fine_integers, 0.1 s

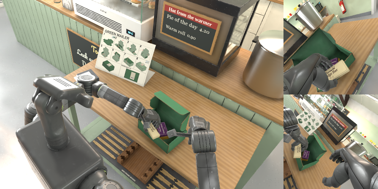R 450 -225 1133, 21 15 -97, 79 56 26, 62, tips 15 8 124, 21 85 125, 4 85 125, -13 85 122, -27 88 109. L 466 0 932, 0 0 -100, -96 26 0, 37, tips 15 -19 124, 21 -71 125, 4 -71 125, -12 -71 122, -27 -72 109. Base. Camera -113 -475 1896, 52 50 -70, 73 -69 5
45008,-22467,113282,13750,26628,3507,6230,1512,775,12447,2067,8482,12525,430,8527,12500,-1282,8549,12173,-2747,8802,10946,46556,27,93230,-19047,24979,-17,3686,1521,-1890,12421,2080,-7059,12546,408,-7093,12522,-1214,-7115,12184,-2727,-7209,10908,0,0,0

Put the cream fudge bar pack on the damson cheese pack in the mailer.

44947,-22466,113290,13748,26619,3500,6245,1515,767,12444,2053,8426,12537,432,8455,12516,-1279,8516,12174,-2743,8713,10948,48493,56,92729,-19046,24976,-19,2211,1583,-3892,12006,2060,-5987,12315,432,-6507,12409,-1198,-6876,12151,-2695,-7155,10906,8,22,-3
